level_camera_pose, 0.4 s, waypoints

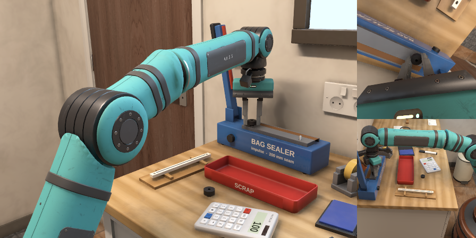R 203 319 1004, 0 100 0, -98 0 20, 25. Base. Camera 417, -1 29 96, 100 4 0
R551580501500600500402500520025 B500500500

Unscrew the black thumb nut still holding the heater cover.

R551580501500600500407500538040
